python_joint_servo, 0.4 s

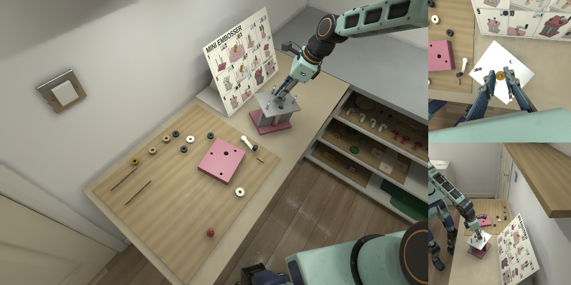R joints 29 50 31 86 -13 43 -60, 624 -19 152, 12 23 -97, 87 -49 0, 24. Torso joints 431. Base. Camera 68 356 743, 54 -14 -83, -18 -98 4
arm.servo_j([0.500, 0.877, 0.539, 1.502, -0.231, 0.758, -1.048])
arm.gripper.move(0.024)
torso.move(0.431)
base.move(0.000, 0.000, 0.000)

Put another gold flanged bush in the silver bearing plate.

arm.servo_j([0.506, 0.868, 0.540, 1.520, -0.230, 0.748, -1.048])
arm.gripper.move(0.000)
